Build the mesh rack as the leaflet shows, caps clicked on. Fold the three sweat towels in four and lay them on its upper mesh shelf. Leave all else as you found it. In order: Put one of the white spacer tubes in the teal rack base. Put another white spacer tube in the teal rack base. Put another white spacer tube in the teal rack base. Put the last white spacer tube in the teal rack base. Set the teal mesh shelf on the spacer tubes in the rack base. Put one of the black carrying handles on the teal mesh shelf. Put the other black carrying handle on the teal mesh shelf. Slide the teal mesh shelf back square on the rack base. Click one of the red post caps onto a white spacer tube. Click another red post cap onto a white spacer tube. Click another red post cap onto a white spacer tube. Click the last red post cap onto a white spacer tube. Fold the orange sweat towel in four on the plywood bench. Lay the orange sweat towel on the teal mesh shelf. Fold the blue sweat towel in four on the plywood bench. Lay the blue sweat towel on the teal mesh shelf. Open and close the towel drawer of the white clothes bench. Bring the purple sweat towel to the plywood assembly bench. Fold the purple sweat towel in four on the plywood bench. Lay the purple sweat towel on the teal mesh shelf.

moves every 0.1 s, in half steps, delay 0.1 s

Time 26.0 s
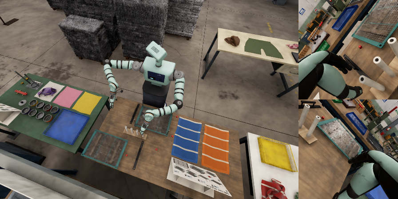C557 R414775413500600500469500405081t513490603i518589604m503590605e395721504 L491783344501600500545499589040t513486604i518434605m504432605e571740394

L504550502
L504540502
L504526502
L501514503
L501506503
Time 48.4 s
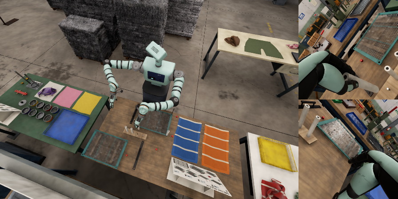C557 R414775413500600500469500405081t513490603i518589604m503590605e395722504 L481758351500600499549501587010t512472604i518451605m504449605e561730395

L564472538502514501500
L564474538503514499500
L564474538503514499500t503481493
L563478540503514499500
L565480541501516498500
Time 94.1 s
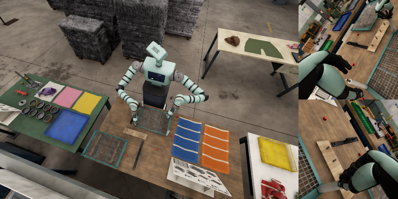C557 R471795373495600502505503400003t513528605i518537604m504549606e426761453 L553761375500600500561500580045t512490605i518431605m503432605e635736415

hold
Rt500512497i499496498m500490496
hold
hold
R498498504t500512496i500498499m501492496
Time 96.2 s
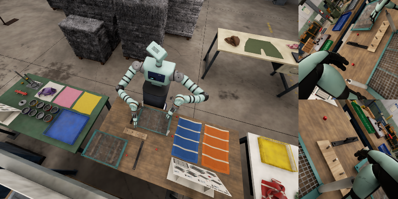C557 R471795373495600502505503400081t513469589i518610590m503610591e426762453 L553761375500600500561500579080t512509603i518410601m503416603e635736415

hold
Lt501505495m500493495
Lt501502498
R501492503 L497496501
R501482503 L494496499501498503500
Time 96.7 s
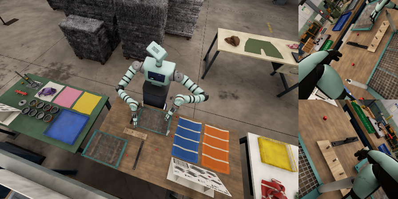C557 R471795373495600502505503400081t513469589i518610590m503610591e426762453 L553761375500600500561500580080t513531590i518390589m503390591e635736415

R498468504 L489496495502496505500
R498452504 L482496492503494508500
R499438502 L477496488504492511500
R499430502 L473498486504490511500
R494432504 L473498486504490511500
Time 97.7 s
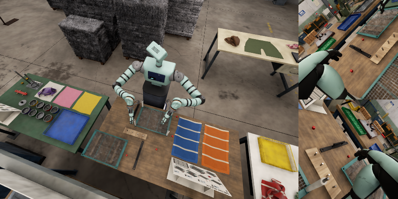C557 R463772375503600501499501400081t513469589i518610590m503610591e418750454 L541761368483598508548501587080t513531589i518390589m503390591e627741408

R429488519497514481500 L473498486504490511500
R429490518497514481500 L473498486504490511500
R431488518497514481500 L474496484504490511500
R431488518497514481500e477510543 L476498485506490511500
R431488518495514481500 L475498487505490513500
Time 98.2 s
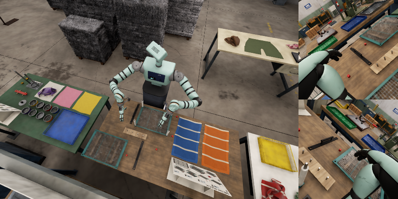C557 R444769379521598496486499401081t513469589i518610590m503610591e408751468 L533760363473596511540501592080t513531589i518390589m503390591e620745405

R431488518495514481500 L473498486503490512500
R436488518496514483500 L475498487504492511500
R444492515497512486500 L479496489503492508500
R458492512498508488500 L484496491503494508500
R472492510499506493500 L492498494502496505500
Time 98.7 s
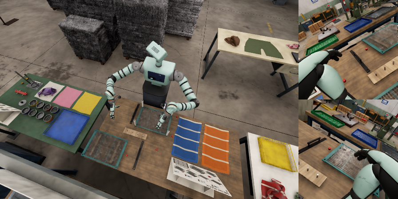C557 R426766383537592489473499404081t513469589i518610590m503610591e403752479 L525760359462592512532500595080t513531589i518390589m503390591e614748402

R484494506500504496500 L497498497
L500496500499498502500
hold
hold
R501498503
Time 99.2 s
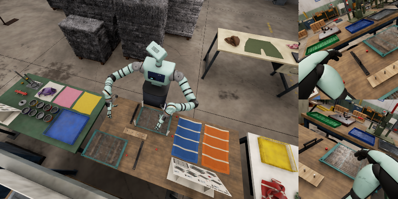C557 R422765384540591487470500405081t513469589i518610590m503610591e402752481 L524760358459591512530500596080t513531589i518390589m503390591e613749402

hold
hold
L504498502
hold
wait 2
B500495501
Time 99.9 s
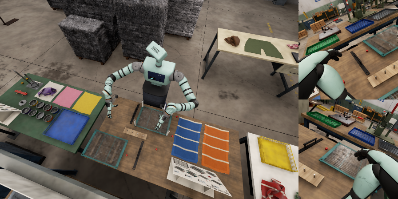C557 R421766384540591488470500405081t513469589i518610590m503610591e402752481 L524761358459591512530500596080t513531589i518390589m503390591e613749402

B501484502
B501470504
B501458505
B502448506
B502443507
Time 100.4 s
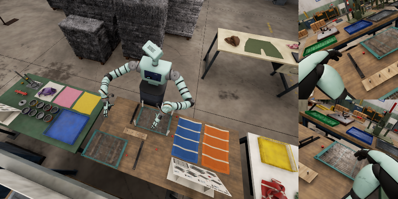C557 R409765387540591488471500404081t513469589i518610590m503610591e390752484 L512761361459590512528500596080t513531589i518390589m503390591e602749406

B502441508
B502443508
B502449507
B501459505
R509494499 B501471503
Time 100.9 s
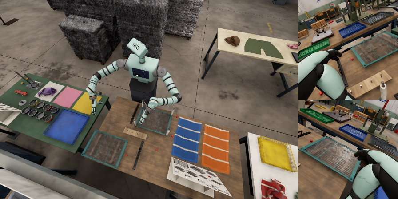C557 R381766392541591489474500403081t513469589i518610590m503610591e361752488 L485760370459591511526500597080t513531589i518390589m503390591e575749417

B501484502
hold
hold
hold
hold
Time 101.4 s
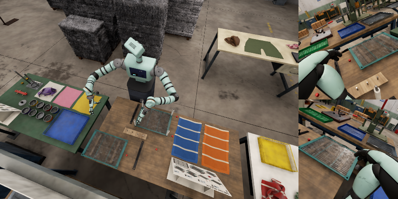C557 R378765392541591490475500403081t513469589i518610590m503610591e353752488 L482761371459590511525500597080t513531589i518390589m503390591e568749420

hold
hold
hold
hold
hold
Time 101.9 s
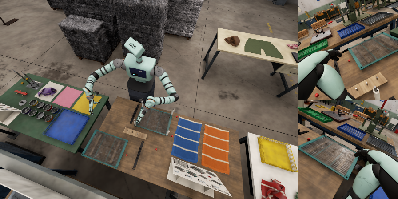C557 R377766393541591489475500403081t513469589i518610590m503610591e353752489 L480760371459591510525500597080t513531589i518390589m503390591e568749419

R498500495 L499502493
R488506488499500497500 L490506483501500503500
R481512479498502495500 L481510468501502507500
R473516471497502492500 L475516457501502507500
R470518468497502492500 L473518451501502507500
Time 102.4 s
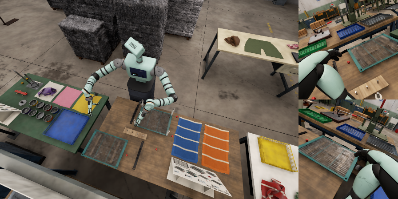C557 R374768389543589488474500403081t513469589i518610590m503610591e354753487 L478763365456589512526500597080t513531589i518390589m503390591e565750418

R469518465497504492500 L472520449501502509500
R469518465497504492500 L473520447501502509500
R469518465497502492500 L472518449502502510500
R469518465496502494500 L472518449502502510500
R471518466496504494500 L474518450501502509500
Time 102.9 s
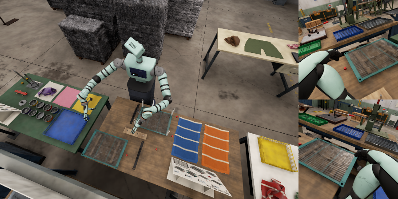C557 R365774378551585486472500404081t513469589i518610590m503610591e359755479 L469769350450585516529499596080t513531589i518390589m503390591e552754415

R475516472498504495500 L478516456499500508500
R481512479498502495500 L482512466499500506500
R488506486 L488506477
R495502491498502499500 L495504487499500502500
hold
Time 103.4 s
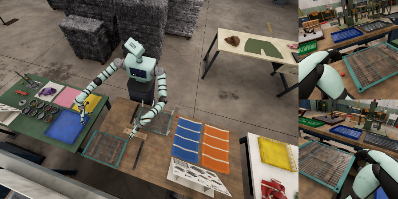C557 R359778371555582483471500404081t513469589i518610590m503610591e365754470 L464773340446582517530500595080t513531589i518390589m503390591e540753413

L502496501
L501496503
R501496503
hold
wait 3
R505496504
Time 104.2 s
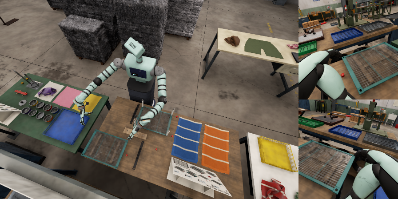C557 R359778371554582483470500405081t513469589i518610590m503610591e365753470 L463774339445582517530500595080t513531589i518390589m503390591e538753412

R506494502
hold
hold
hold
R503494503 L503494503
Re502502494 Le494504498
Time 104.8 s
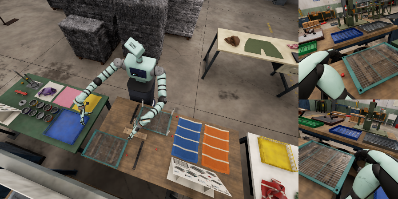C557 R359778370554582483470500405081t513469589i518610590m503610591e365753470 L463774339445582517530500595080t513531589i518390589m503390591e539753412

Re499508493 Le496510494
Re494514493 L502496501e499514491
R501494503e492518494 Le501516487
R501492503e490522493 L501494503e504520486
Re488524493 Le504522485
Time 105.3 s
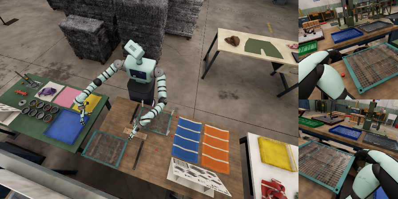C557 R359778371554582483470500405081t513469589i518610590m503610591e363757470 L464774339446582517530500595080t513531589i518390589m503390591e539756411

R503492503e486526492 L503492503e503524482
Re487528490 Le503526482
Re487528490 Le502526481
Re488526488 Le502526481
Re488526488 Le500526480
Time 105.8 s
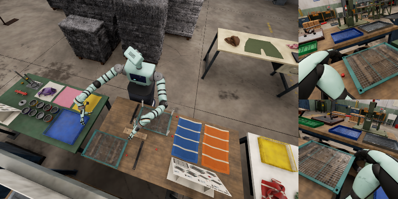C557 R359778371554582483470500405081t513469589i518610590m503610591e359765469 L464773339445582517530500595080t513531589i518390589m503390591e542763406

R501494503e488524488 Le500526480
Re490522487 L501496503e499522482
R503496503e494520489 L501496503e497518486
R503498503e496516489 Le497516488
Re498512488 L503498503e496514489
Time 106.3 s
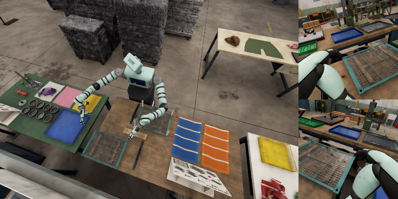C557 R359778371554582483470500405081t513469589i518610590m503610591e355772468 L463773339446582517530500595080t513531589i518390589m503390591e543770401

L501500503e496510494
hold
hold
hold
hold
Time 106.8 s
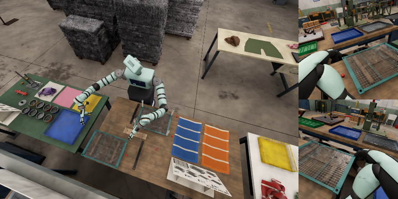C557 R359778371554582483470500405081t513469589i518610590m503610591e354773467 L463773339445582517530500595080t513531589i518390589m503390591e543771400

R502500501
hold
R495496482 L493500482
R486490461 L481500457
R486490457 L479500454
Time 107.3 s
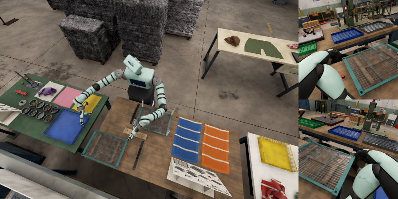C557 R358777368555582483470500405081t513469589i518610590m503610591e355773465 L462773336445582517530500595080t513531589i518390589m503390591e541771400

R489492465500500500500 L482500462
R495494481500500500500 L492498479499498502500
L499496497
hold
hold
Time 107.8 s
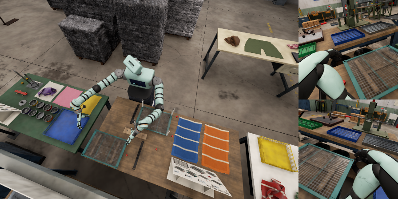C557 R355776361555582483471500404081t513469589i518610590m503610591e360767456 L459774329445582517530500596080t513531589i518390589m503390591e532767398

L502498501
hold
hold
R503498503
hold
R503498503
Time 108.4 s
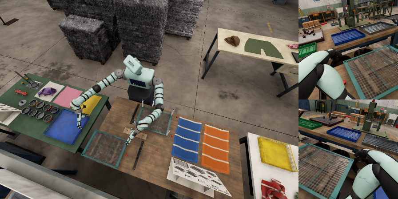C557 R355777361555582483470500404081t513469589i518610590m503610591e360767456 L459774329445582517529500596080t513531589i518390589m503390591e532767398

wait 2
R502502501 L501502503
R502514501e505516489 L501514503e492518494
R502532501503500499500e497540488 L502532501503500499500e494542489
R501546498e490560487 L501548498e497560481
R501554498e487568490 L500554496e502568481
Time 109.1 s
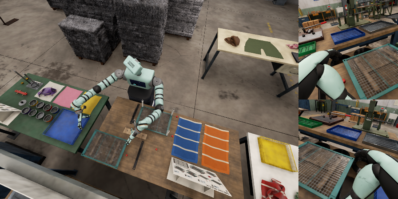C557 R355781361555582484470501404081t513469589i518610590m503610591e360772455 L459778329445582518529499596080t513531589i518390589m503390591e532772397

R502550501e487566494 L500550500e505564483
R503540503e488558493 L502542505e507558483
R502534505e486552492 L504534506e505554483
R502532505e486550492 L503532503e502552481
R503532503e486550492 L504532502e504550480
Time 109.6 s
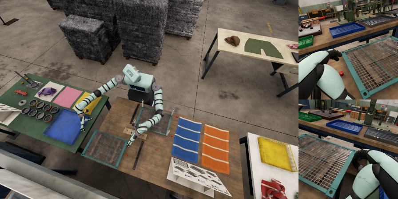C557 R355796360555582484470501405081t513469589i518610590m503610591e355790455 L458793328445582518529499596080t513531589i518390589m503390591e535790392

R504532502e486548492 L503532503e507548479
R503526503e483544493 L502528505e507546479
R502516505e483540495 L502520505e507542479
R503504508498500499500e485528494 L504504506e506528481
R503492508497500501500e493510497 L504492506497500501500e502508490
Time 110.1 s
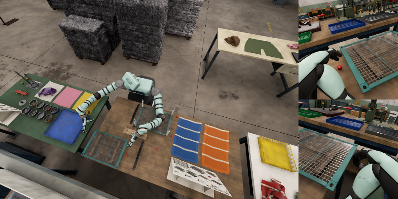C557 R355805360555582484470501405081t513469589i518610590m503610591e349803455 L458802328445582518529499596080t513531589i518390589m503390591e538803387

Re502498496 L501488507e498498499
hold
hold
hold
Le499496497
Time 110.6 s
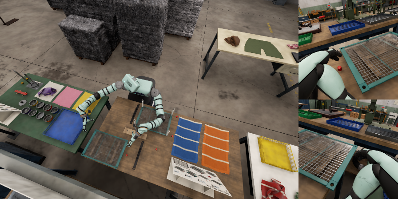C557 R356804361555582483470500405081t513469589i518610590m503610591e348803456 L459801329445582517529500596080t513531589i518390589m503390591e539803386

Le515474500
L503496503e524452500
Le525448502
Le518450503
Le513448506
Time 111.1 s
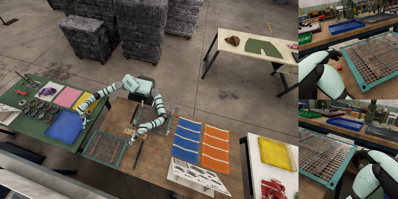C557 R356804361555582483470500404081t513469589i518610590m503610591e348804456 L458801329445582517529500596080t513531589i518390589m503390591e545794386

Le508448506
Le504450506
Le499456506
hold
hold
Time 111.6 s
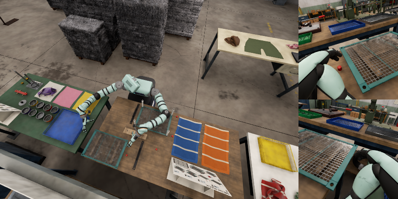C557 R355804361555582483470500404081t513469589i518610590m503610591e348804456 L459801329445582517529500596080t513531589i518390589m503390591e549779389

hold
L502498501
hold
Re499494497
Re493478506
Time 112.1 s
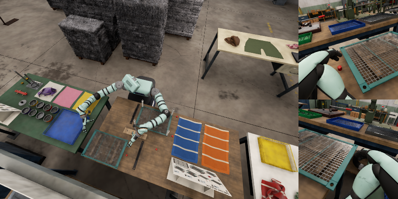C557 R356804361555582483470500404081t513469589i518610590m503610591e348804456 L459801329445582517529500596080t513531589i518390589m503390591e549779389

Re491466511
Re491460511
R501496503e494462508
Re498464506
hold
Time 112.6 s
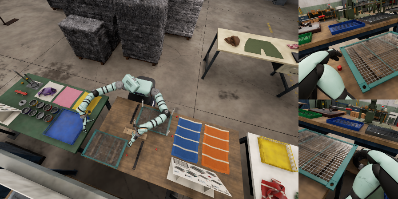C557 R356804361555582483470500404081t513469589i518610590m503610591e345794460 L459801329445582517529500596080t513531589i518390589m503390591e549779389

hold
hold
hold
hold
Li502503503m500503504
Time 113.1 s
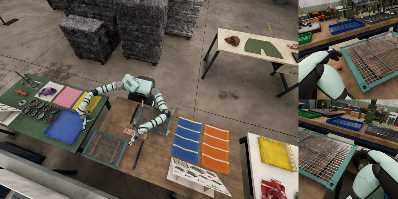C557 R355804361555582483470500404081t513469589i518610590m503610591e344791461 L459801329445582517529500596080t513531589i518390589m503390591e549779389

Lm501503504
Li501503503m501503504
Li500503503m500500502
Li500503503m500499501
Li500503503m500498500
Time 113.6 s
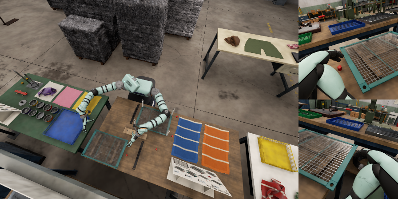C557 R355804361555582483470500404081t513469589i518610590m503610591e344791461 L459801329445582517529500596080t513531589i520394593m504392596e549779389

Li500503503m500497500
Li500503503
Li500504503m500497500
Lm500497499
Lm500496499
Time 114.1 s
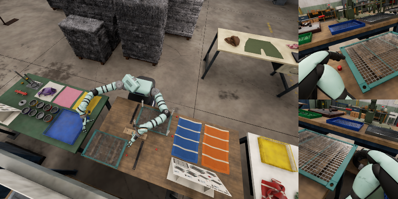C557 R355804361555582483470500404081t513469589i518610590m503610591e344791461 L459801329445582517529500596080t513531589i519398598m504388595e549779389

Lm500496499
Ri502497504m500497504 Li500501501m500496499
Lm500496498
Rm501497504 Li500499500m500496497
Ri500497503m501499502 Lm500496497
Ri500497503m500501501 Lm500497498
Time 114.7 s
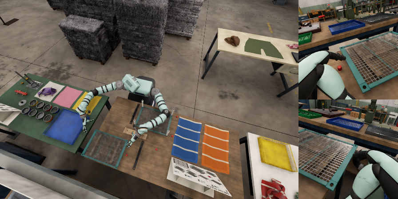C557 R355804361555582483470500404081t513469589i519607594m504607595e344791461 L459801329445582517529500596080t513531589i519399599m504380592e549779389

Ri500496503 Lm500498499
Ri500495503m500502500 Lm500498499
Rm500502500 Lm500498499
Rm500503500 Lm500497498
Ri500499501 Lm500497498
Ri500499501m500503499 Lm500497498
Rm500503499 Lm500497497
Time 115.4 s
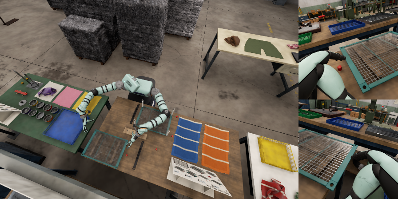C557 R355804361555582483470500404081t513469589i519602598m504612595e344791461 L459801329445582517529500596080t513531589i519399599m504374588e549779389

Rm500503499
Rm500503499
Rm500503499
Ri500501500m500503499
R501494503m500503499
Rm500503499
Rm500503498
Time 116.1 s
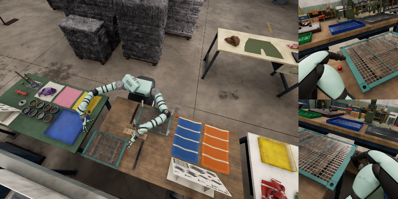C557 R355804361555582483470500404081t513469589i519600599m504619593e344791461 L459801329445582517529500596080t513531589i519399599m504371585e549779389

Rm500503498
Rm500503498
R503498499m500503498 L500498500
R501502492m500503498 L499502493
R499506482498502499500m500503498 L494508484
R497508472m500503498 L490514474500498500500
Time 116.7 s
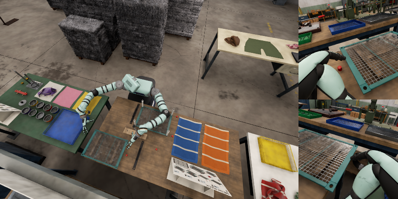C557 R355805359555582483470500405081t513469589i519600599m504625589e345792460 L458802327445582517529500596080t513531589i519399599m504371585e548779388

R495512467499504502500m500503498 L488516467497496501500
R494512463499504502500m500502498 L486518466497496501500
R494510463497504501500 L486518466497496501500
R496512463497504501500m500502497 L486516466
R494512463497504501500m500503496 L486516466497496501500
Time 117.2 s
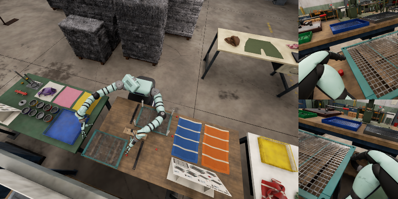C557 R353809349554582480467499405081t513469589i519600599m504627588e350794451 L454808317444582515527501596080t513531589i519399599m504371585e539783386

R494512463497504501500m500503496 L485518465
R496514463497504501500m500503496 L486518466498496499500
R496518463497506501500 L487520468498496499500
R498524473 L489526476497496501500
R501532487m500503496 L493536486
